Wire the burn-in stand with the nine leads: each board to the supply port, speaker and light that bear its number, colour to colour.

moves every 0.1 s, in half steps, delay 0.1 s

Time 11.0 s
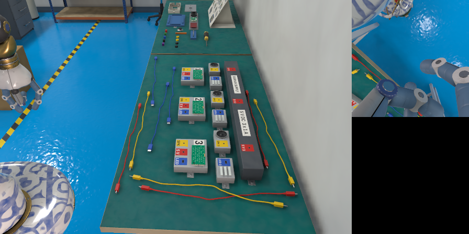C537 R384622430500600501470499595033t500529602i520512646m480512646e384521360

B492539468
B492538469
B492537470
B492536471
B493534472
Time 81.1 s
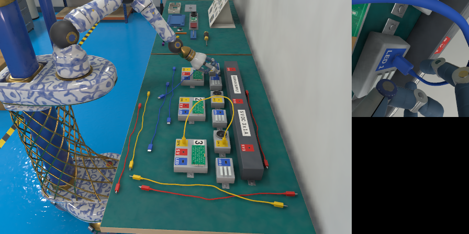C537 R548676580581558499558419497033t500529603i520511646m481512647e442580589

Ri486492497m515491496
Ri485491495m516490494
Ri487493494m512492494
Ri484492491m514492492
Ri482492489m517491489
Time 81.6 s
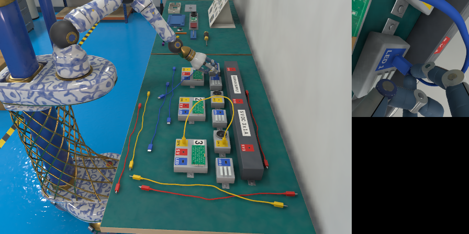C537 R548676580581558499558419497015t500529603i509504645m492503644e442580589

hold
R500504500499500503500t500500499i484495490m518494489
Ri484496491
hold
hold
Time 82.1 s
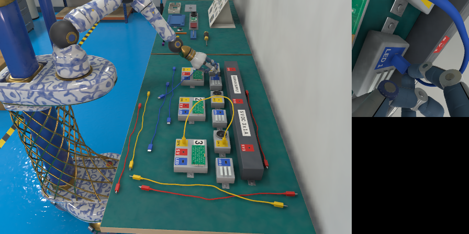C537 R548676580581559499559419497013t500529602i508501644m492501644e442580589

R498508501
R498512501
R500514500
R500516500
R500518500
R502522499
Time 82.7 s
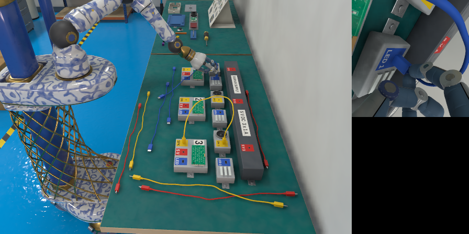C537 R548676580581558499558419497014t500528602i508503645m493503645e442581589

R500528500
R498534501
R500532500
Rt500500501
hold
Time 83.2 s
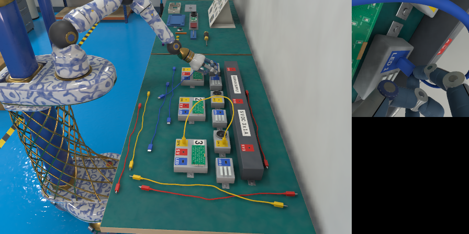C537 R547678580582557499557418497019t500529602i508509646m492509646e442582590

hold
R506516499
R509506500
R508500498
R504496500
Rt500500499
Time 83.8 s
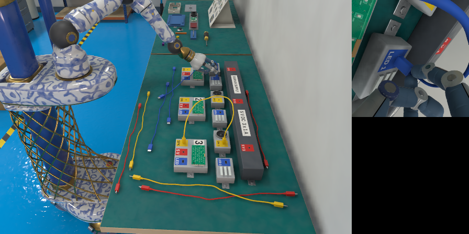C537 R548676580581558499558419497014t500529603i508503645m492504645e442580589

Ri484495490m518494489
R500504500i484497491
Rt500500501
Ri501502498m500501498
Ri510505499m490506499
hold
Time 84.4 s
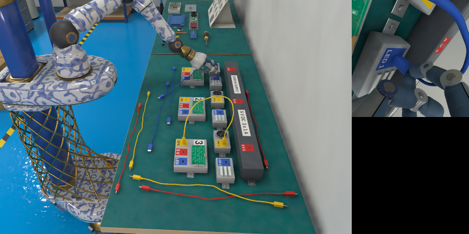C537 R548676580581559499559419497017t500529603i510503644m491504644e442580589

Ri510505499m490505499
Rt500500499i509506501m491506501
Ri504505503m495504503
Ri501503503m498503503
Rm501501502
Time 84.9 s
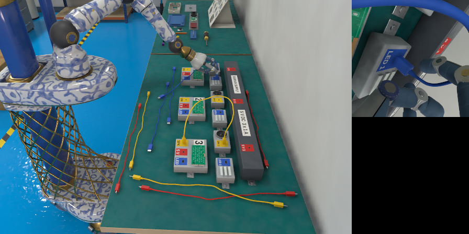C537 R548676580581559499559419497035t500529602i521511646m479512646e442580589

hold
Rt500500501
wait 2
R493490499
R484476499
R468454498495500504500
R454438495490500511500
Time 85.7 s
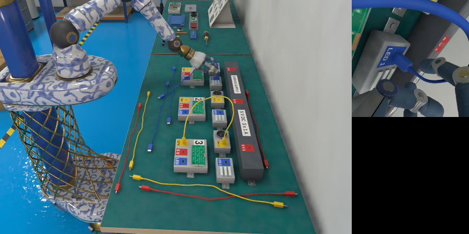C537 R545673580580559499559420498033t500529603i520511646m480511646e439574589

R441438488479498525500
R434446478470494539500
R432460473465492548500
R433474470465490552500
R436486473466488554500
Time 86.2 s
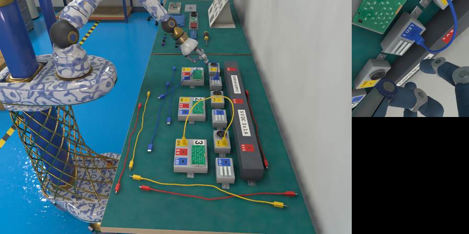C537 R528660574560579486580443518033t500529603i520511646m480511646e430555583

R439492474469486557500
R442496475472486558500
R443500474476486558500
R442504475480484560500
R442510475483484561500
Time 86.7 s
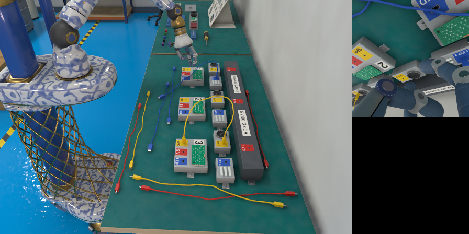C537 R510659567518593468592495540033t500529603i520511646m480511646e436553574

R443518474487484561500
R443530474490484562500
R446548475494486562500
R452562478497488559500
R459568479500490551500
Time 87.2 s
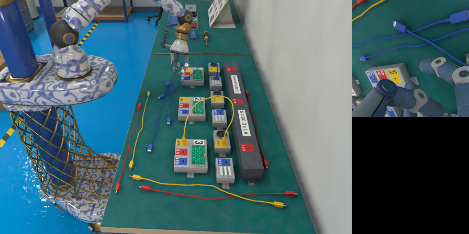C537 R494667560472586458572548551033t500529603i520511646m480511646e450567571

R466566479501492539500
R476550482501496522500
R486534489
R493516494
hold
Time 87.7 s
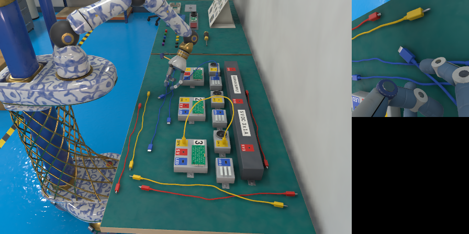C537 R487681555455578456556563554033t500529603i520511646m480511646e456578569

hold
hold
R490506489501500502500
R481512478
R479514474
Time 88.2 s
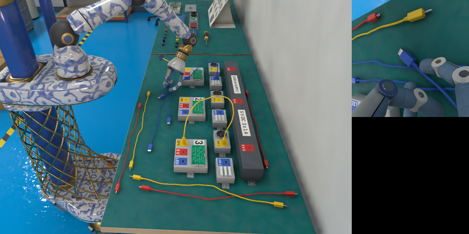C537 R484682553454577456556563554033t500529603i520511646m480511646e456577569

R481516478
R482520480
R486520484
R494520492
R496520497
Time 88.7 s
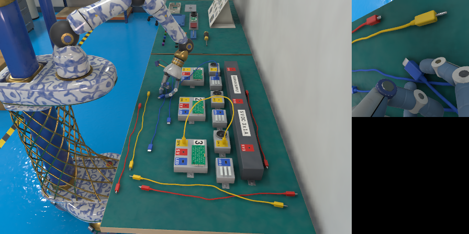C537 R481687548454577456556563554033t500529603i520511646m480511646e456577568

R500512500
R497508499i499503501
Ri499506503
Ri499509503
Ri498507502m511497501
Ri490499501m514495498
R496508497500500500500i483495496m515494497
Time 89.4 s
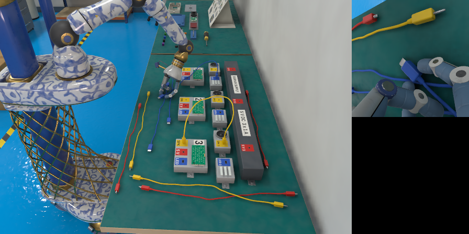C537 R481688548455578456556563554030t500529603i519508646m481508646e457578568

Rm515494494
Ri487499495m520495490
Ri488500496
Ri488501496m520498491
hold
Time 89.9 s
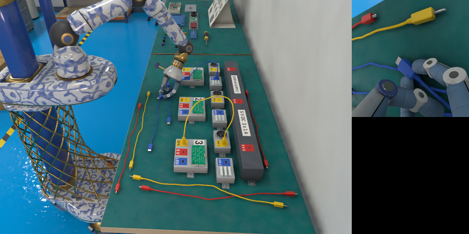C537 R481689548455578456556563554021t500529603i515503647m488502645e457579568

Rm518499491
Rt500500498m518499491
Rt500500499
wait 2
Rt500500501i489499498m512498495
Ri480494489m518495489
hold
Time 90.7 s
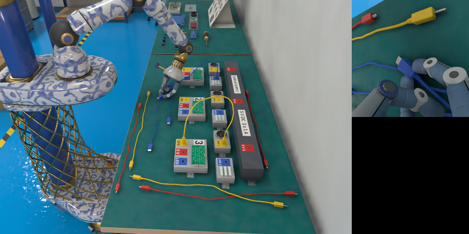C537 R481689548455578456556563554021t500529602i515503647m488502646e457579568

hold
Ri481497490
Rt500500499m519499490
hold
hold
hold
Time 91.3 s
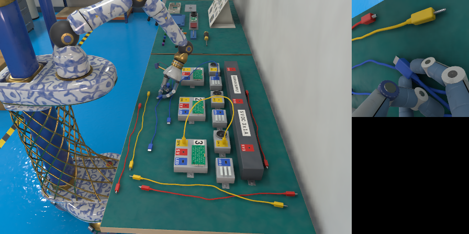C537 R481689548455578456556563554021t500529602i514500646m488499645e457579568

R500486500
R500470500
R504448503500502491500
R505428506498504481500
R509420514497508466500
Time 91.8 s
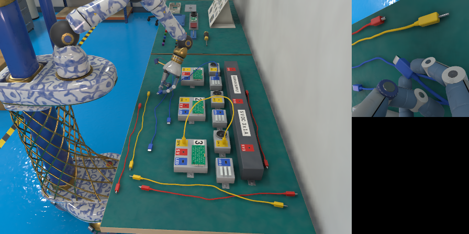C537 R481679549460581457561559553020t500529602i515501646m488498644e452569568

R516422519499512452500e425404515
R519430522500516445500
R521442526504518443500
R526454532506518442500
R531466536510518442500
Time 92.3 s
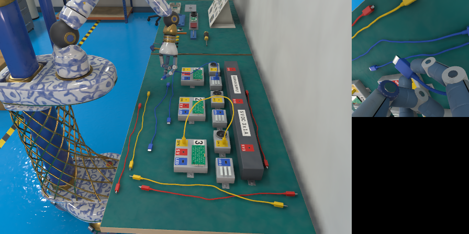C537 R488662555498593463588519543020t500529602i515501646m488498644e432547571

R532478540515518442500
R534488539516518446500
R537494540521518446500
R538502542523518445500
R538506542526516448500
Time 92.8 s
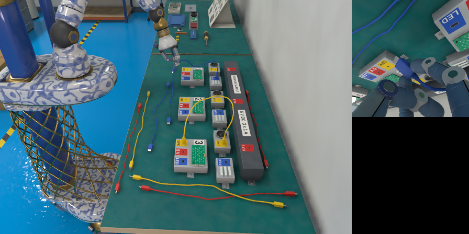C537 R499659567541588476591465524020t500529602i515501646m489498644e418544580

R539508546531514448500
R542516547532512450500
R544526546532510452500
R535544537530508459500
R522556523525506468500
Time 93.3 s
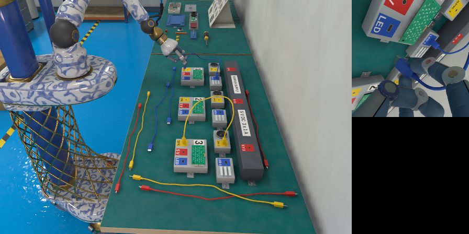C537 R510664580573568493568427497020t500529602i515501646m489498644e412560598

R511552508515502480500
R503540501
R501522497
hold
hold
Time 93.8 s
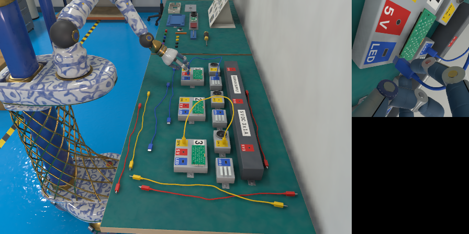C537 R511672581579562496561421492020t500529602i515501646m489498644e414571603

hold
R493510499500494496500
R488518497501488493500
R492518497500490496500
R499514498499496498500
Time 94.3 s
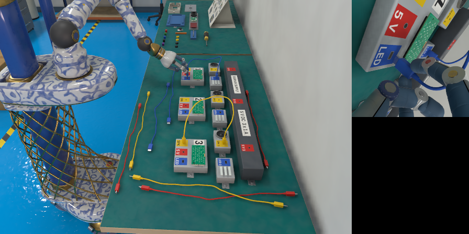C537 R510675581581559501559419495020t500529602i515501646m489498644e415574604

R500512500
R498510501
R497512499
R498516501
R500518500
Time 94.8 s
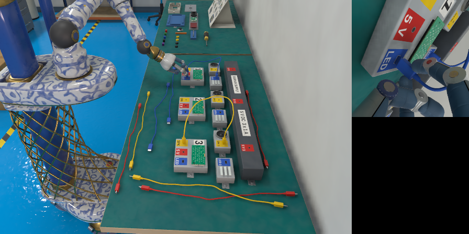C537 R510678581581559501559419495020t500529602i515504646m489501644e416577605

R500518500
R500516500
hold
hold
hold
Ri508505500m491505499
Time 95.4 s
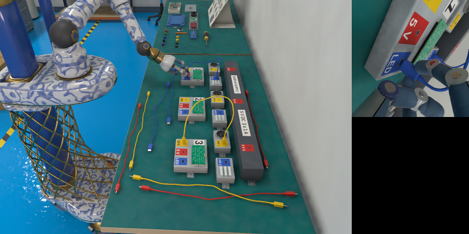C537 R509679581581558501558419495022t500529602i515507647m489504645e416578606

Rt500500501i511506500
Ri511506499m490505499
Ri507504500m489506500
Ri498500500m496503502
Ri495499501m500501503
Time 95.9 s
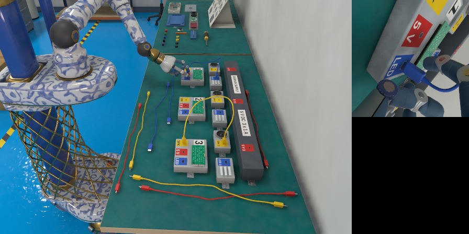C537 R509680581581559501559419496039t500529603i525513646m477512644e416579606

Rm503500503
Ri497499500
hold
hold
R501490502i499500500m501500500
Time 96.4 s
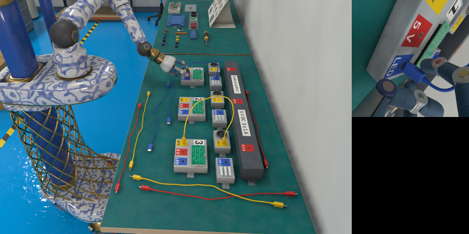C537 R510680581581559501559419496034t500529603i521511647m480512647e416579606

R501480502
R500476504
R500478504
R501486502
hold
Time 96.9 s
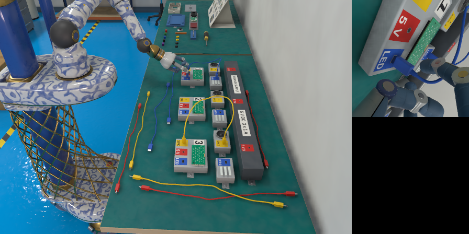C537 R510675582581559501559419496034t500529603i520512647m480512647e415574604

hold
hold
Ri492495500m508495500
Ri485491496m515491496
Ri484491495m515491495
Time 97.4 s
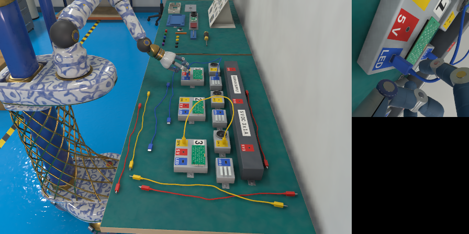C537 R510675582581559501559419496024t500529603i514508647m486508646e415574604

Ri486492494m514492494
Ri487493493m513493493
Ri483491489m517492491
Ri483493490m516493491
hold
